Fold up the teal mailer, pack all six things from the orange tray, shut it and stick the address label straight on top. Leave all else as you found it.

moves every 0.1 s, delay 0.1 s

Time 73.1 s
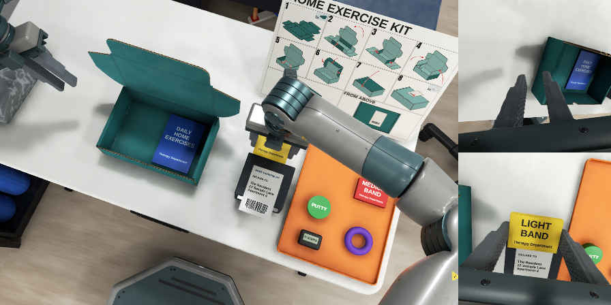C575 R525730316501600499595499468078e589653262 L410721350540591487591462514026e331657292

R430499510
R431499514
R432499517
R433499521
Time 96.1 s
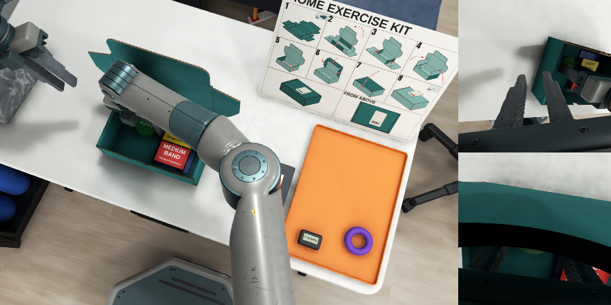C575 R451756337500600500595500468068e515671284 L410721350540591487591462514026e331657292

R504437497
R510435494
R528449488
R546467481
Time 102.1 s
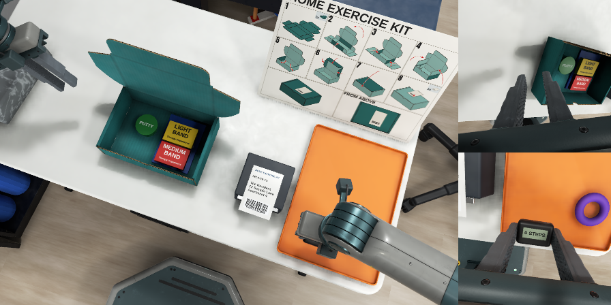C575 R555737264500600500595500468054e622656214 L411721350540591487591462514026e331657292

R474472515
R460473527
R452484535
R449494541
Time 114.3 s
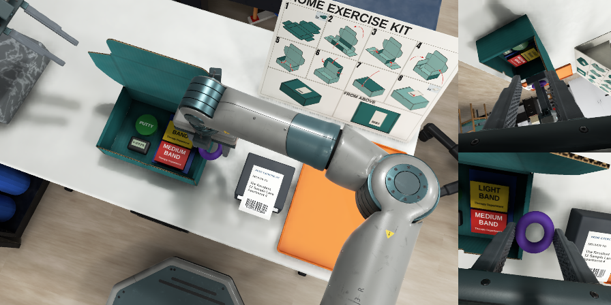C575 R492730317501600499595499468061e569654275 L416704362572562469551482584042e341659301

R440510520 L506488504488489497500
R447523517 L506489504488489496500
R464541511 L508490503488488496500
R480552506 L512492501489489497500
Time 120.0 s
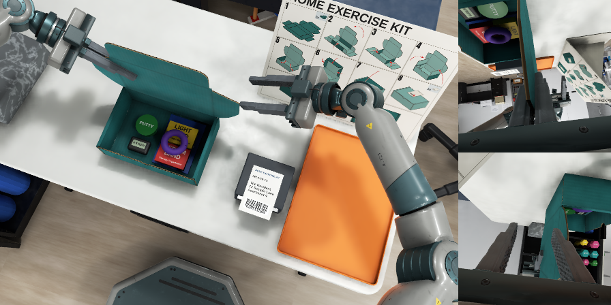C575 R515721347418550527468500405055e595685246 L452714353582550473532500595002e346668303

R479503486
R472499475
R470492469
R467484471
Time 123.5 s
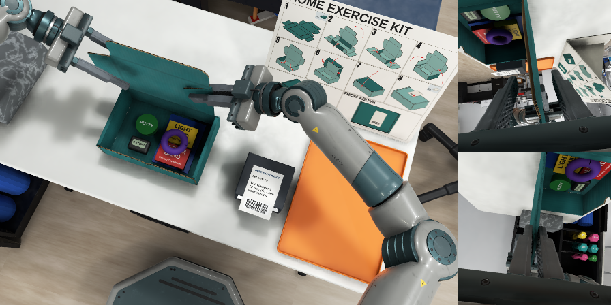C575 R484713342417550527469500405009e589683254 L449714354582550472532500595054e346668303

L438507523e499499499
L441508526e508502505
L459510533e525505515
L488512542e551508529
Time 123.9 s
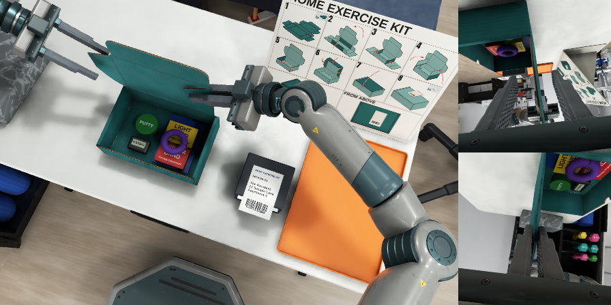C575 R484713342417550527469500405009e589683254 L429717362582550472532500595054e344668301

L515513537
L532513518
L530509494501499501500
R500499498 L516503475
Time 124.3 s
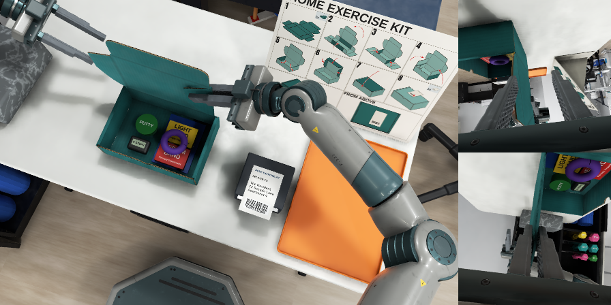C575 R484713342417550526469500405009e589683254 L428721373582549472532501595054e358670309

L504496465
L502489460
L509484460e469491482
L519480463
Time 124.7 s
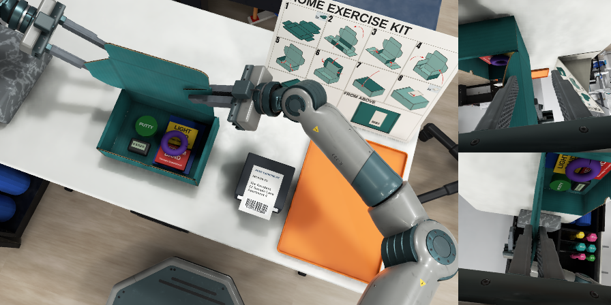C575 R484713342417549525471500404009e588683254 L431721365582551474531500595054e348671303

L527479468
L533481476
L538484485
L540490496
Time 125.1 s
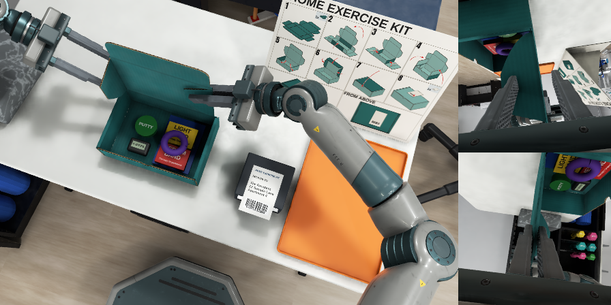C575 R485713342417549526470499405009e589683254 L438716355582551474531499595054e341667299

L536495501499500499485
L527498498
L516499494
L507499493
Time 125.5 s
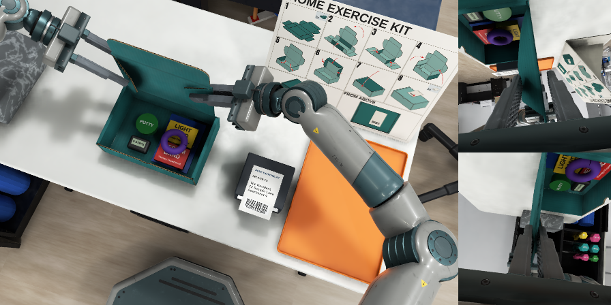C575 R485713342418550527469500405009e589683254 L450714354582550473531500595040e346668303

hold
hold
L501499498500500500480
hold
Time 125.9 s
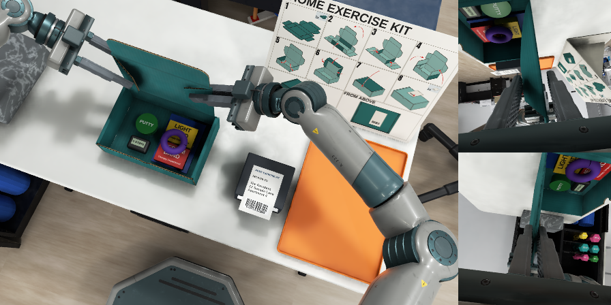C575 R484713342418550527469500405009e589683254 L451714353582550473531500595040e346668302

hold
hold
L501499499501500500490
L501499499501500500490
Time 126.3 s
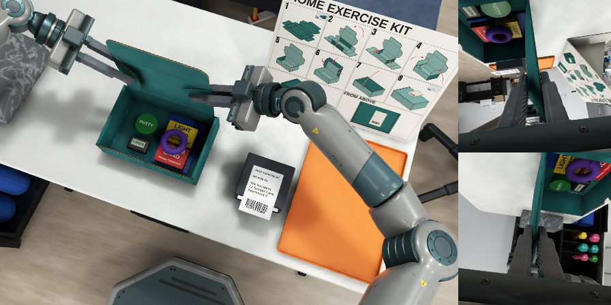C575 R484713342418550527469500405009e589683254 L451714353582550473532500595020e346668303

L501499499501500500496
hold
hold
L501499499500499500500
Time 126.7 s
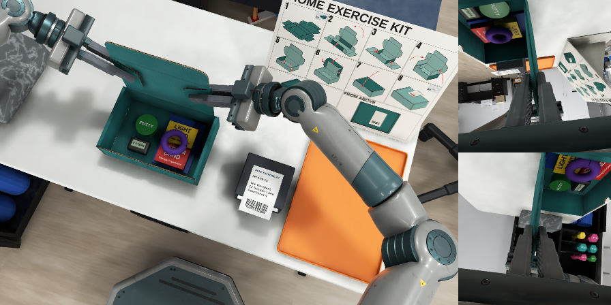C575 R484713342417550526470500405009e589683254 L451714353582550472532500595010e346669303

L501499499500499500495
hold
R500500497503502499500 L500499496504499499500
R498500491510502496500 L498500490510499497500e483497488
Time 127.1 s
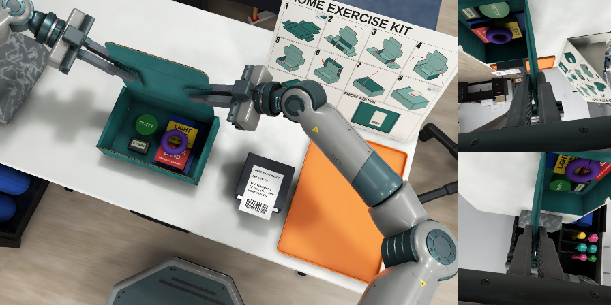C575 R484713342417550526470500405009e589683254 L451714353582550472532500595009e346669303

R496501484517502494500 L496501483517499494500
R494503480521501493500 L494502479521499493500
R494504479522501492500e516497485 L494503478522499492500
R494506480522501492500e514499485 L494504479522499492500
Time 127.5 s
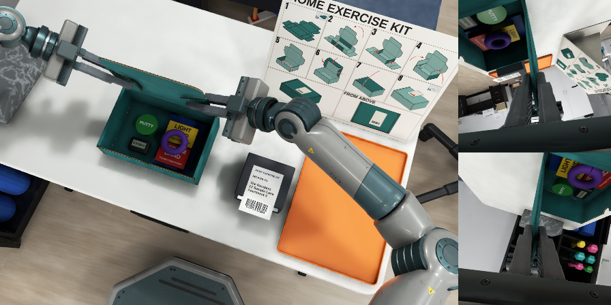C575 R483714337420549535470519406009e593683251 L450714348585549481531481593009e339668297

R494507480523501492500 L494506479523499492500
R494508480523501493500 L494507479523499492500
R494509480523501493500 L494508479522499492500
R494510480522501493500 L494509480522500492500
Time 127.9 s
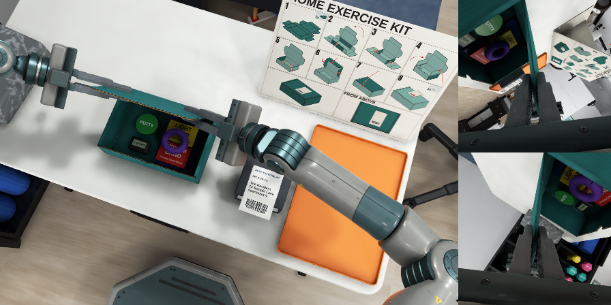C575 R481716331425545548473545415009e597684245 L448717342589545495528454584009e330669288

R494512481523501493500 L495511481522500492500
R495513483523501494500 L495512482522500491500
R495514484523501494500 L496513483522500491500
R495514485523501494500 L496514484522500491500
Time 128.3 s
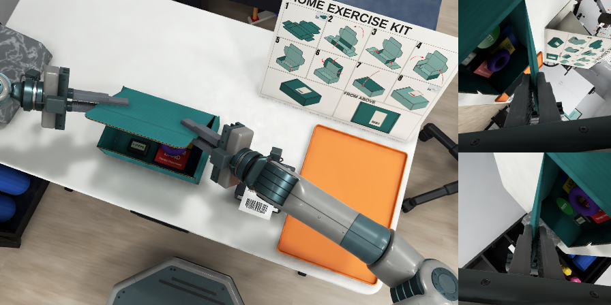C575 R479720325428538558478567429009e596696237 L446721336592538505524433570009e323671279

R496513487520501495521e485547467 L497512487519500492500e493525478
Re488534476 L498508491e497521484
R499504496507501499500 L499504495506500497500
hold
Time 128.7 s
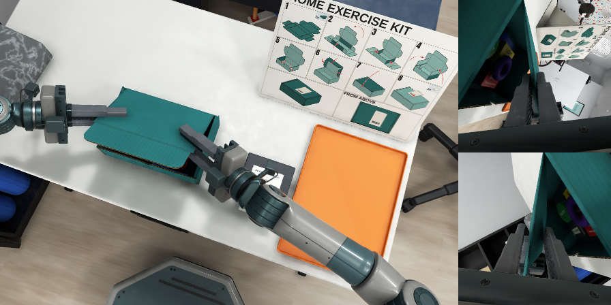C575 R478724322430530565482581444030e593710227 L445725333595530512519419555009e320677272

R506498493
R521491480e515499476
R533484468499501501500e526493464
R536480465497503501500
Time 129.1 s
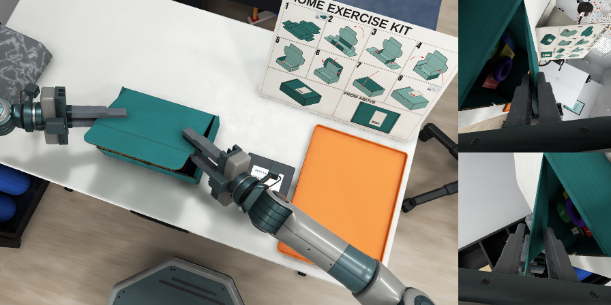C575 R481723319431529566482582445030e593713223 L445725332595530512519418554009e320678271

R530478470494506502500
R520481481489509503500
R511484490485513503470
R506486495483515504500
